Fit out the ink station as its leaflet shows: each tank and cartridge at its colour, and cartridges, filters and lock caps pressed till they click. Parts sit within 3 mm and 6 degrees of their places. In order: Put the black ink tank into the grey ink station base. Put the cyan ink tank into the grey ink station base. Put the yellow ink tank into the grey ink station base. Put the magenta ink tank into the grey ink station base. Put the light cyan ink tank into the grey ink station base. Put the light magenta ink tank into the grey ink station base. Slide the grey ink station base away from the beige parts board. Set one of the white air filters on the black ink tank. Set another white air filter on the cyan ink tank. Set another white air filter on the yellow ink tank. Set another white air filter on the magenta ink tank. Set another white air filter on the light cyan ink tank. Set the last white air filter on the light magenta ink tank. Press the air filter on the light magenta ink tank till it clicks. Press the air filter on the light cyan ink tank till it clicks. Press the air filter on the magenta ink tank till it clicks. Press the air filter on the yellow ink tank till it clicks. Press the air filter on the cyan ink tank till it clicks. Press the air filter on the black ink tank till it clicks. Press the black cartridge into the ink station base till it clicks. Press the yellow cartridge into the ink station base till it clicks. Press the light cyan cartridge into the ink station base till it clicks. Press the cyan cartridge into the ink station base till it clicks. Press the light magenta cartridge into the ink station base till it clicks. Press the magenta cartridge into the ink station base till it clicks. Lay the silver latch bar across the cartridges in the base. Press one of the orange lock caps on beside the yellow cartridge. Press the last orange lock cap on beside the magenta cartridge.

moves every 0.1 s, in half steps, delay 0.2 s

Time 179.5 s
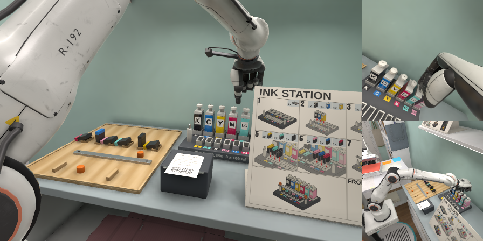C516 R551537466508597521528477593000t530562614i524568677m508562605r486557594l468555585e479461341

R496520497
R498520496i500499500
R498524496i500499500
R498524496i500501500
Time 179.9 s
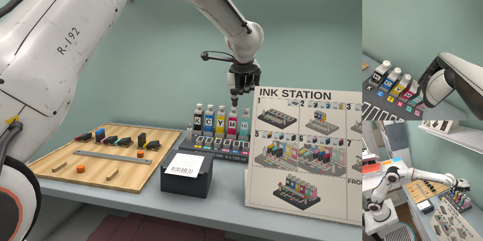C516 R550539467509597522528477593000t530562614i524568677m508562605r486557594l468555585e479461341

R496520497
R499508498i500501500
R497494499i500499500
R487484502i500498500
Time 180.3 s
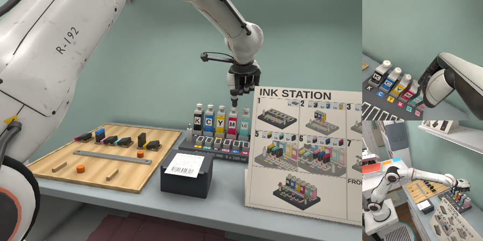C516 R550540467509597522528476593000t530562614i524568677m508562605r486557594l468555585e479461341

R474478506
R458484510i500501500
R450492512i500501500
R460498509
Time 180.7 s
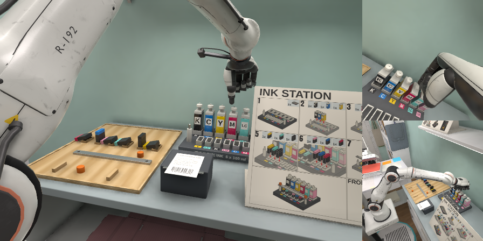C516 R545537468508597521528477593000t530562614i525567676m508562605r486557594l468555585e477459340

R478500505i500499500
Ri500498500
Ri500499500
Ri500501500
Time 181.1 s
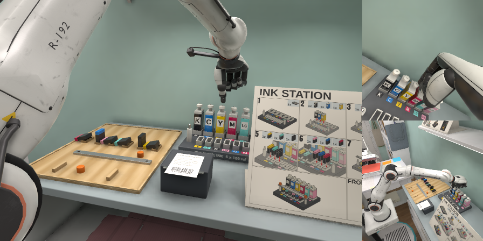C516 R539537470508597521528477593000t530562614i525567677m508562605r486557594l468555585e474458340

hold
hold
R499504498
R499510498i499502501
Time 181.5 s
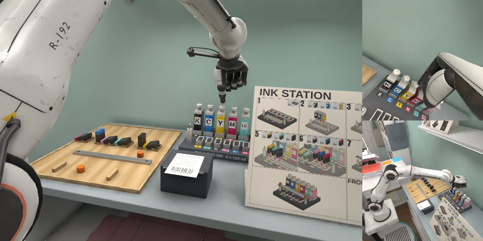C516 R539537470508597521528477593000t530562614i525565676m508562605r486557594l468555585e474458340

R498516496499498503500
R497520495
R497522495500500500500i500502501
R495526496
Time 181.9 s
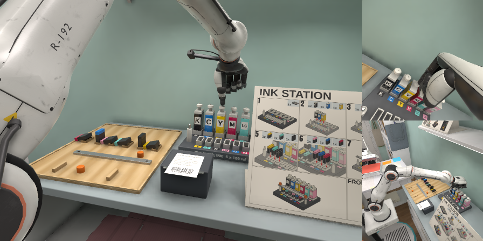C516 R539539470507598521527478594000t530562614i525567676m508562605r486557594l468555585e475459341

R496526497
R496522497
R497510499
R496496502i499503501
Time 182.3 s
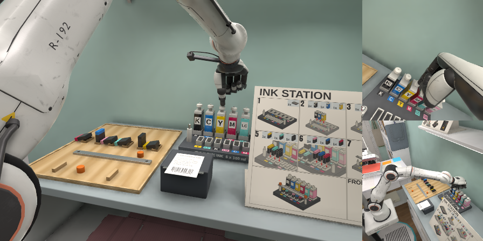C516 R539540470508597522528477593000t530562614i525567676m508562605r486557594l468555585e475459341

R487486505
R474480506
R458482510
R450492512i500499500
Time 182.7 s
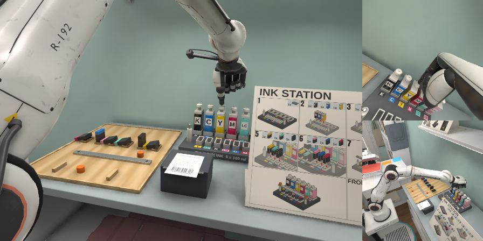C516 R537538471507598521527478594000t530562614i524569677m508562605r486557594l468555585e474459341

R460506509
R479510504
R491516500
R496518497
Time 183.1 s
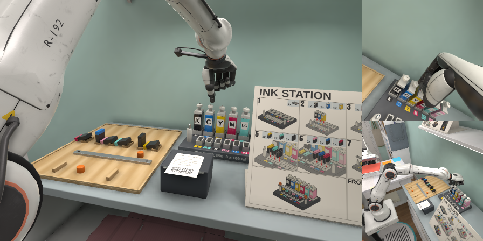C516 R529538473508598521528478594000t530562614i524568677m508562605r486557594l468555585e470457341

R498520496i500499500
R497526495i500499500
R498526496
R498522496i500501500
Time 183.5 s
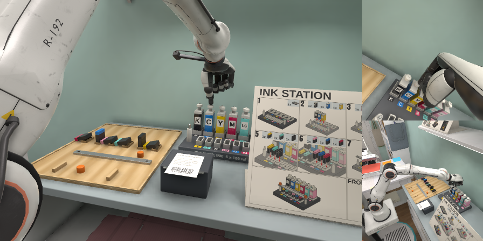C516 R528540473508597522527477593000t530562614i525567677m508562605r486557594l468555585e470457341

R498510496
R497496499i500499500
R488486504i500502501
R476480506
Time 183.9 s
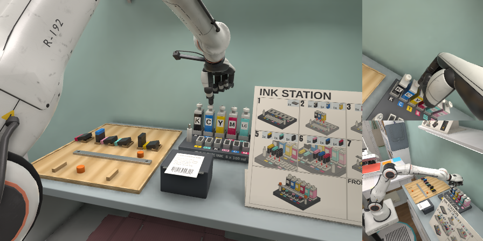C516 R528539473508597521527478593000t530562614i524568677m508562605r486557594l468555585e470457341

R460482509i500499500
R450492512i500498499
R460506509
R478510505
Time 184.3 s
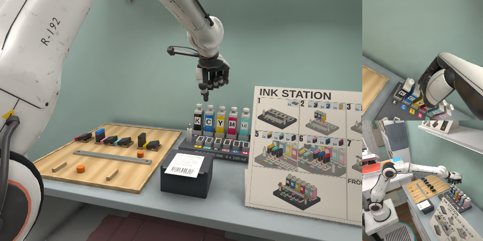C516 R521537476507598521528478594000t530562614i524567677m508562605r486557594l468555585e467456340

R493516499
R498520496i500499500
R498520496
R497526495i500498500
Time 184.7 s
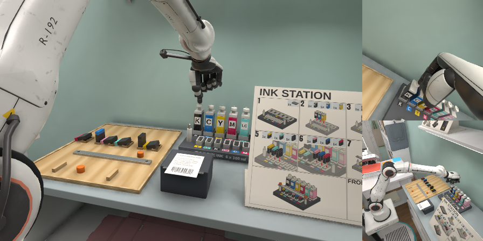C516 R518539477508597521528477593000t530562614i525567676m508562605r486557594l468555585e466456341

R497526495i500502501
R497522495i499503501
R498510496
R499496498
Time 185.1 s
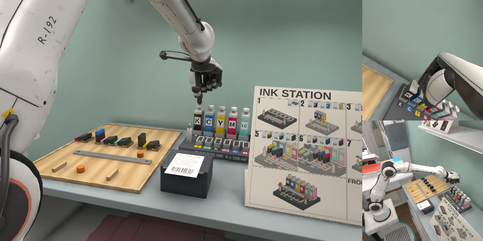C516 R518540476508597522527476593000t530562614i525567677m508562605r486557594l468555585e466456341

R497480499496500502500
R494470496494500501500
R484470495488500504500
R473480491482500505500
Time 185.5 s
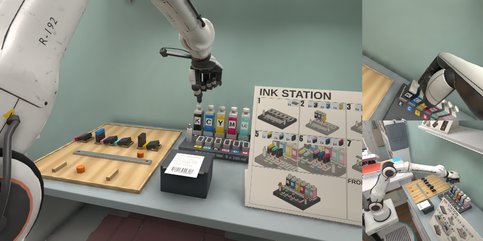C516 R517538476507598520528479594000t530562614i524569677m508562605r486557594l468555585e466456341

R470486490480500505500i500499500
R472488489480500505500
R478490491482500505500
R481494494487500505500
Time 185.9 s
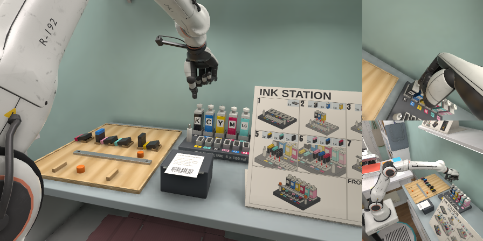C516 R511533474503600506528493596000t530562614i524568677m508562605r486557594l468555585e465457343

R491496496
hold
hold
hold
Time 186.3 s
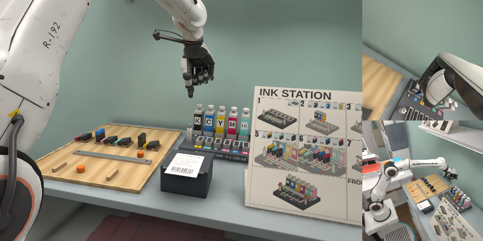C516 R508533473501600500529500596000t530562614i524568677m508562605r486557594l468555585e465458345

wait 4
R501498497
hold
hold
hold
R528500493
R557500489
R582500485
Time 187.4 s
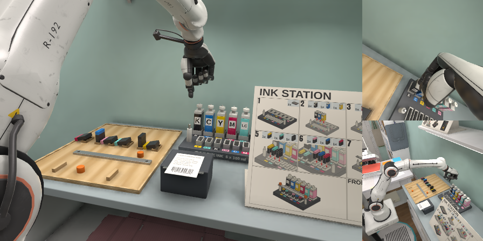C516 R511533473501600500528500596000t530562614i524568677m508562605r486557594l468555585e465458345

R595498483
R603498481
R601500482
R598502481
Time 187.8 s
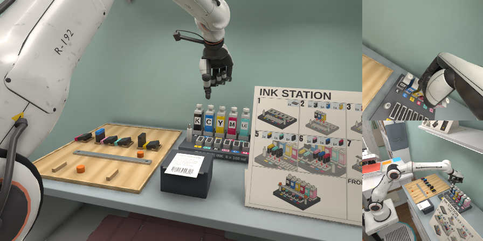C516 R530533469501600500528500596000t530562614i524568677m508562605r486557594l468555585e474463347

R590506483
R570518487
R549532491
R524538494
